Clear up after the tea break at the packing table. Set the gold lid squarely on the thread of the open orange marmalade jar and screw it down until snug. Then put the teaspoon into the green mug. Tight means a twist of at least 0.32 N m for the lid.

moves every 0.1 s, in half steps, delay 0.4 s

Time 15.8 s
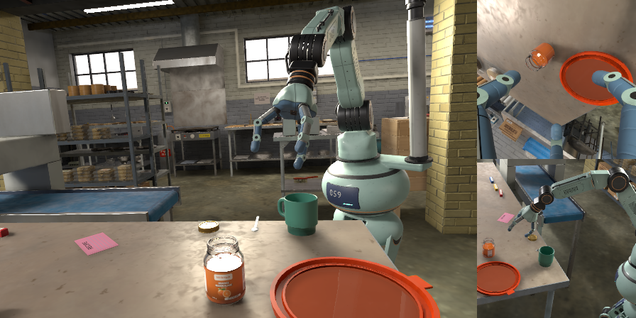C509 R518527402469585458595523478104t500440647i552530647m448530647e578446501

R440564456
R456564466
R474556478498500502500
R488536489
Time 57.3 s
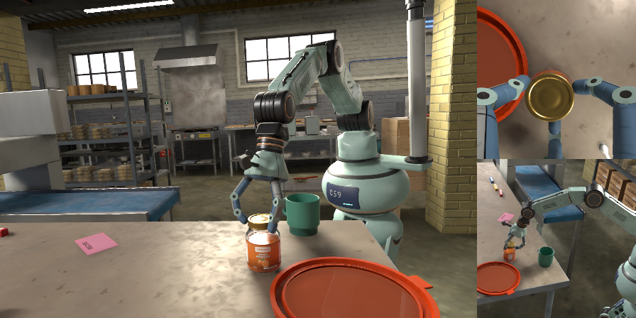C509 R508562404481594473456516588060t500453648i531513641m470514640e565469487

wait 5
Rm500500501
hold
hold
Ri499499500m501500500
hold
Rm501500499
R497500495t500500499i500500502m500501501
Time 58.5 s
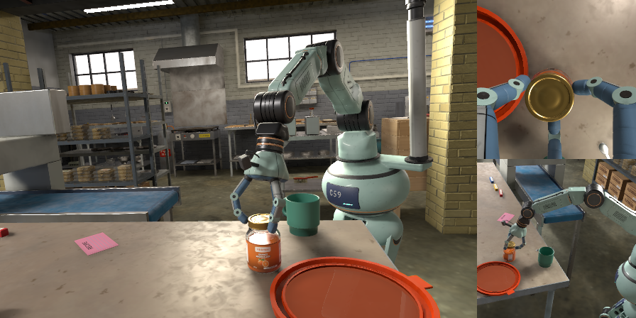C509 R508562404481595473456516589060t500453648i530513640m469514641e565469487

R490502488498500502500
R484502480t500499500i500500502m499500502
R477500472495500503500i501500501
R474500468495500505500t500499501
R473500465495500505500t500501500m500499501
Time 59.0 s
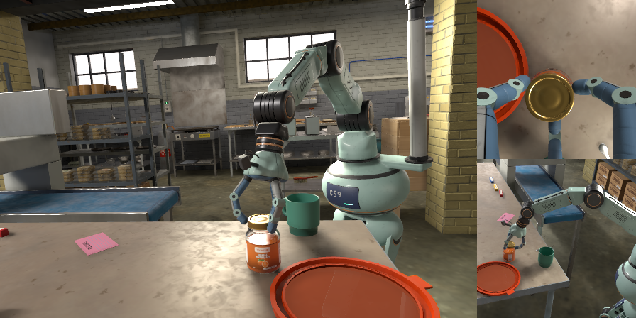C509 R508562403481594473456516588061t500453647i531514642m469515642e565470487

R473500465495500505500t500503499
R471500465493500505500
R471500465493500505500t500504499
R473500465493500505500
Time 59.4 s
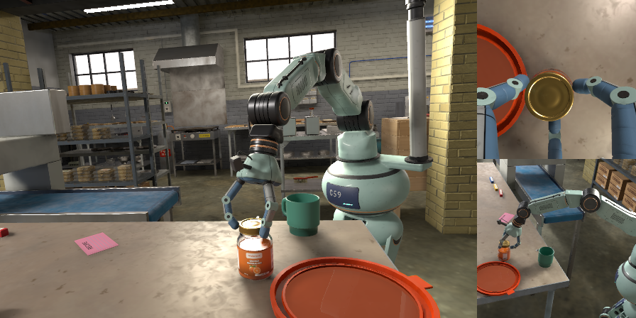C509 R502562396478593470456518588063t500451648i531514643m468515643e562478484

R476500470m502499499
R480500477495500503500m502498499
R487500485t500502500
Rt500501500
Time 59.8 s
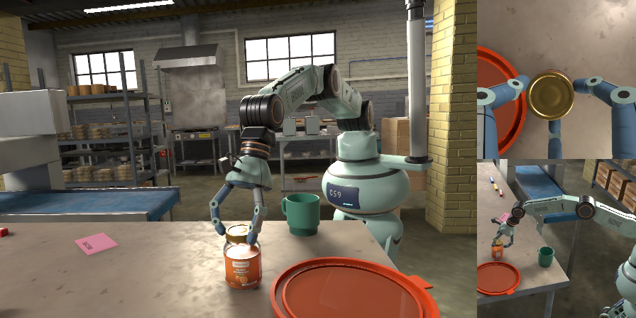C509 R497562389476591467456520587063t500453647i532514643m467516644e561487481

hold
Rt500500501m502498499
hold
Rt500500501m502498499
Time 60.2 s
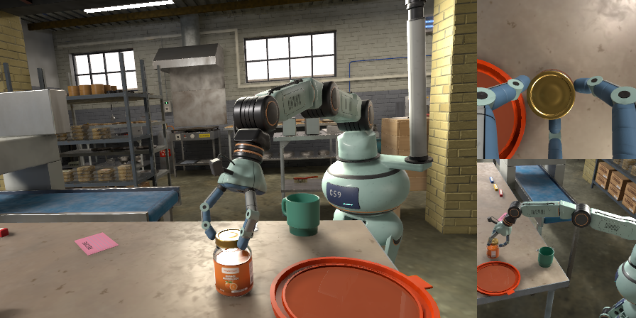C509 R493562385475590465455521587063t500453647i532515643m467516643e559500478

hold
R500498498t500500501
Rt500499500i499499499
Rt500499500
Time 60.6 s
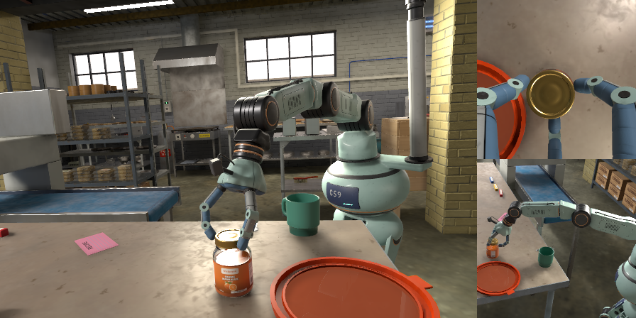C509 R493562385475590464455522587064t500452648i532514643m468515643e559499479

Rm501499500
Rt500503499i499500500m500500501
Rt500505498m499501501
Rt500506498
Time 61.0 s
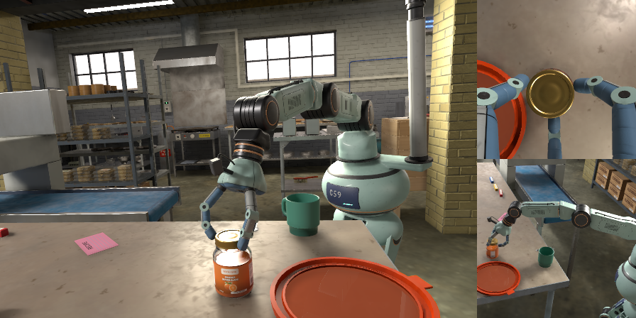C509 R493561385475590464455522587063t500451649i532514643m468514643e559500478

Rt500505498
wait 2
Rt500502500i499498500
hold
Rt500501501
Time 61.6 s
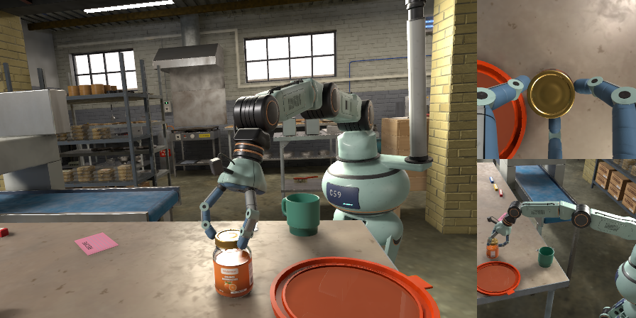C509 R493561385475590465455522587062t500453646i532515643m468515643e559500478

Rt500501501
Rt500500501i499497499m500499499
Rt500500501
Rt500500501
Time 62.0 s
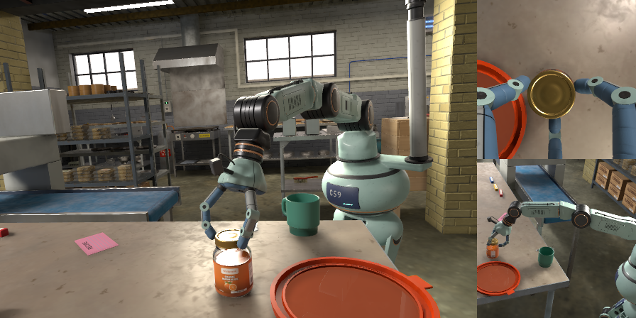C509 R493561385474590465455522587063t500453647i532515643m467515644e559500478

Rt500500501
hold
Ri498499500
Rt500500499
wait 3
Rt500500501
Ri500499500
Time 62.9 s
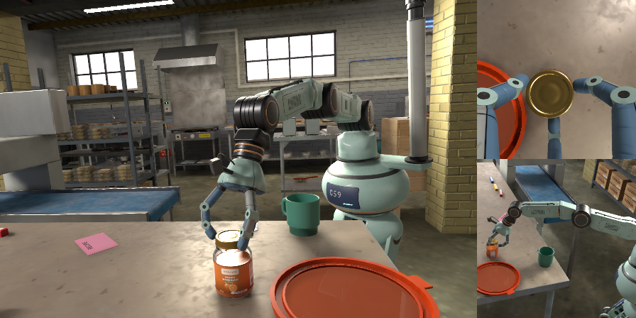C509 R493561385475590464455522587064t500451648i531514643m467514643e559500478

hold
Rt500501500
hold
Rt500504498i501501500m500501500
Rt500499500i506504503m495504504
Rt500488501i518513506m482512506
Rt500473501i531521505m474518506
Rt500472499i531522501m468522501
Ri523516498m477516498
Rt500489497i511508497
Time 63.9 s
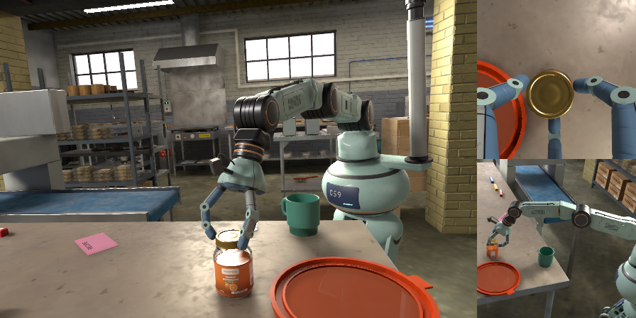C509 R493561385474590464455522587065t500451648i533515644m466516644e559500478

hold
Rt500497499
R502496502t500506500i496497499m504497499
R505480507t500514500i490494500m510494499
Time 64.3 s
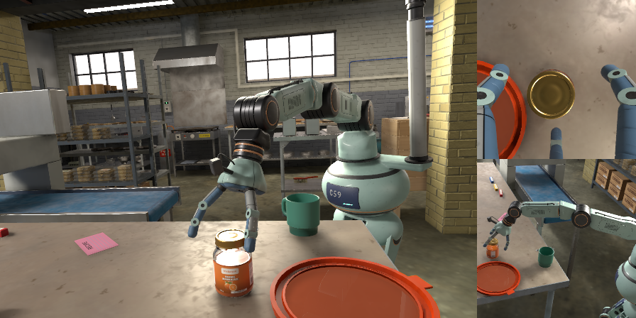C509 R493561385474590464455522587142t500421648i569540648m431540648e559500478

R509458516i490494500
R514438528t500510500i490494500m509495500
R520428541t500506500i491495500m510494500
R522430558499502494500t500505500i490495500m510494500
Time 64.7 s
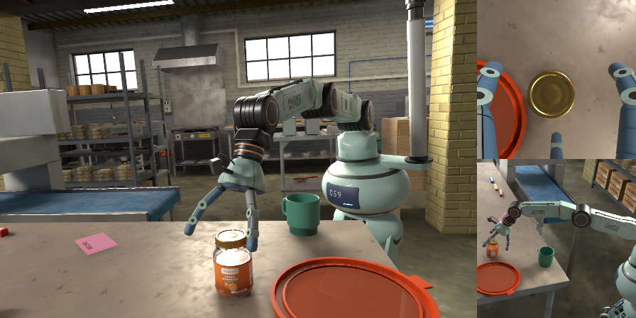C509 R493561385474590464455522587141t500421647i567539647m432539647e559496479

R521442570498506489500t500505500i490495500m510495500
R519458580497508485500t500506500i490494500m510494500
R517476588494510480500t500508500i490494500m510494500
R516494592493510478500t500508500i490494500m510494500
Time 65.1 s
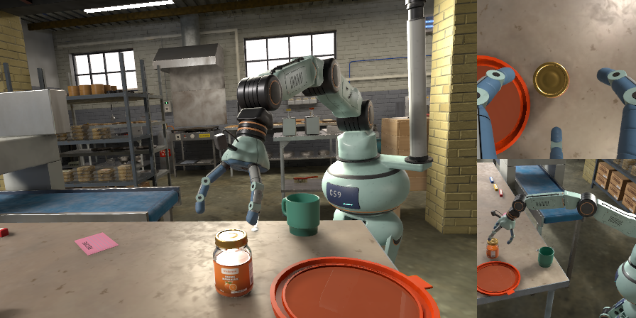C509 R496549391474590464455522587116t500433647i556532647m443533647e562479484

R514506593491510477500t500509500i490494500m510494500
R514514593488510479500t500509500i490494500m510494500
R512518593488510481500t500509500i489494500m511494500
R512520593485510482500t500511500i489494500m511494500
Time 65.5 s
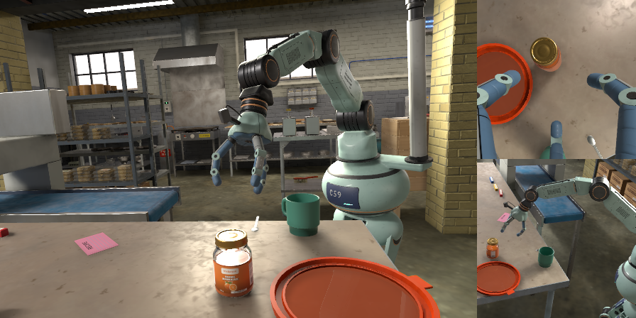C509 R501539410483591461464531588089t500442647i543525647m457525647e565455500

R512524593484510482500t500512500i490494500m511494500
R512528593481510484500t500512500i495497500m505497500
R511530589479510485500t500513500i496497500m504498500
R511532589474510486500t500504499i497498499m502499499
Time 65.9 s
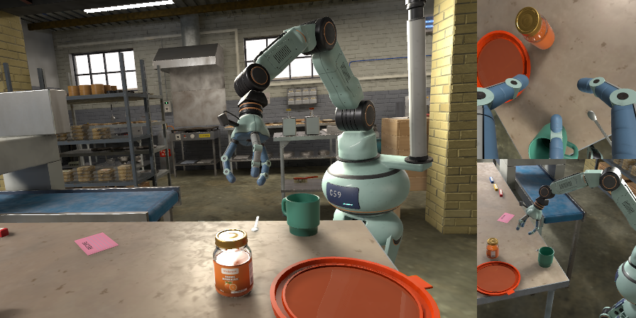C509 R504542427492589455475542587067t500452647i533519647m467519647e565447510

R511536589472510488500t500508497i487492495m513492495
R511540589470512489500t500505500i499500500m501499500
R510542586467512493500t500509498i492495497m508495497
R510546584464510494500t500515495i485492492m515492492
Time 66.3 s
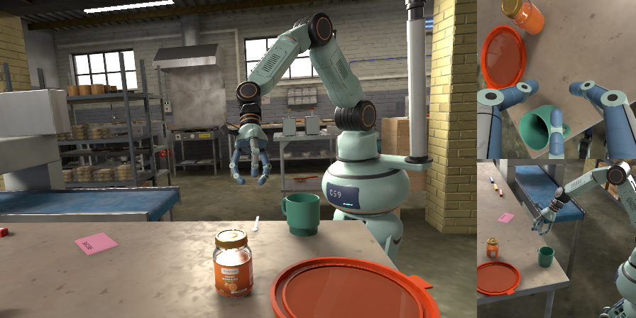C509 R507547447498582443487557581043t500467647i524514647m476514647e565442521

R509554580462510496500t500499501i505503501m496503501
R507564571458512497500t500495503
R507572561455512500500
R506578546454510504500m494503502
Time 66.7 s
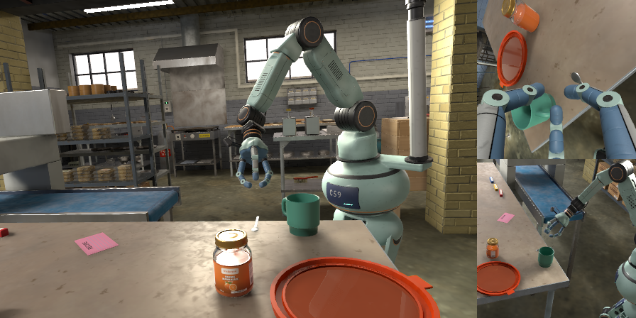C509 R509556468498564423500577564025t500476645i516509645m484509644e555445532

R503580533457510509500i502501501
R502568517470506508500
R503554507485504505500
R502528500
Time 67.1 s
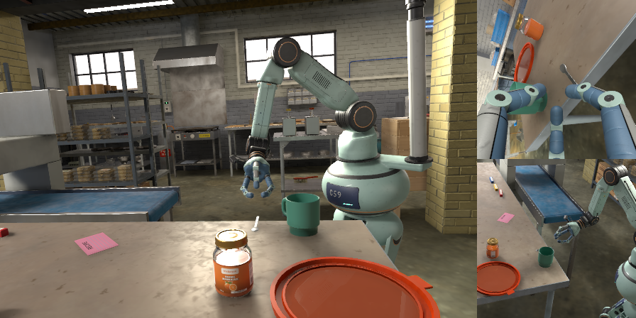C509 R511570482492536407506593536034t500475647i521512646m479512646e534466540

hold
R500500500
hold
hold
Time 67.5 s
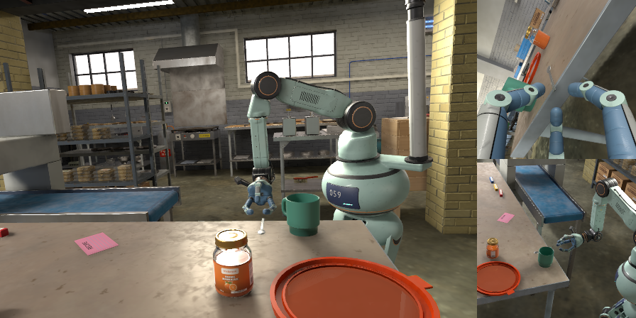C509 R511582486487518403503598517036t500474647i523513647m478513646e525484543

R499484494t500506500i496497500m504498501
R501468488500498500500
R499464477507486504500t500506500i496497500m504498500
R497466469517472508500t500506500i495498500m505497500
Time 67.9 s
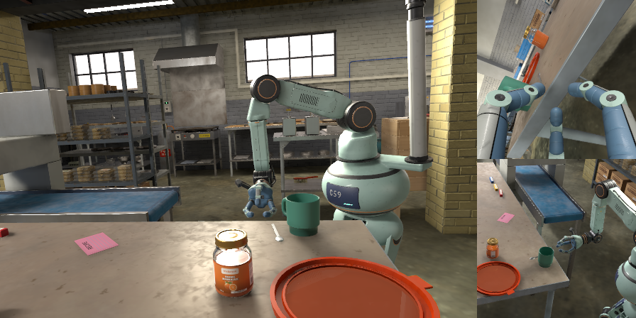C509 R511583486486518403503598517036t500474647i523513647m478513646e525485543

R495472460521464509500t500506500i495498500m505497500
R496478454523462509500t500506500i495498500m505497500
R496482452523460509500t500506500i495497500m505497500
R498486452522460511500t500506500i495497500m505497500
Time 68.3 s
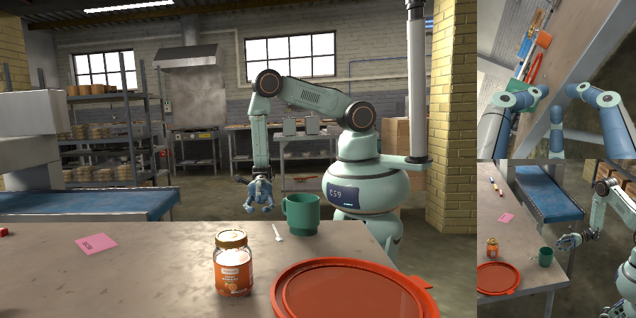C509 R511578483490520402501598520027t500480647i519511647m481511647e527479541

R499490451522462511500t500506500i495497500m505497500
R499492451523462509500t500506499i495497499m506497499
R501496449523460509500t500505499i495497499m506497499
R503500449523462509500i495497500m505497500
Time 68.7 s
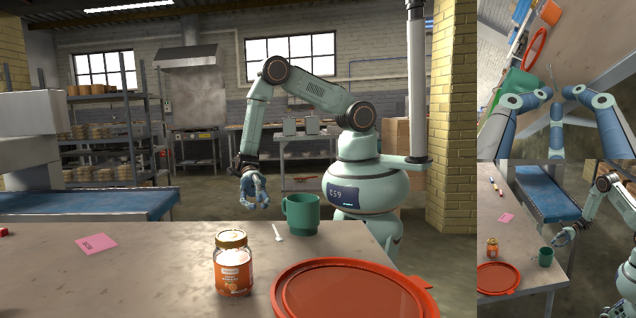C509 R511573472519538409484592535012t500488647i513508647m487507647e534469533

R505502450523462509500m504497500
R509506451522462511500i498499499m503498498
R512510454522462511500t500506498i495496497m507496496
R515514458521464509500i494496496
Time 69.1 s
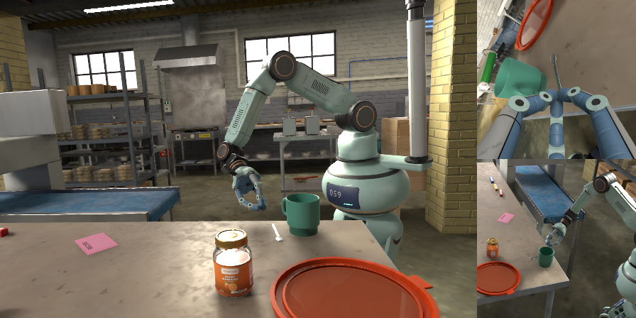C509 R512572463538552423468585542001t500494647i508505647m492505647e537468526

R515514471517472508500
R512514484511482505500
R508506493505490503500
hold
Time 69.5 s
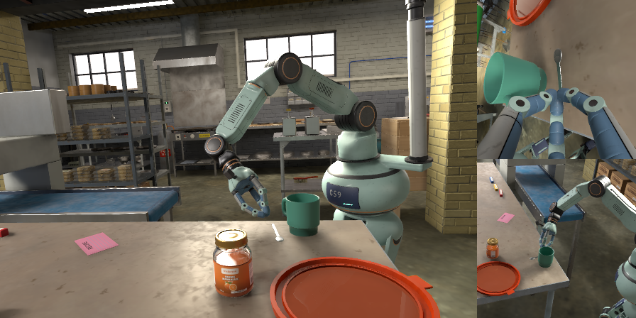C509 R514574454552567447449574543000t500494647i507504647m493504648e539472515

R500500500
Rt500505497i495497497
R502502500
R511510498
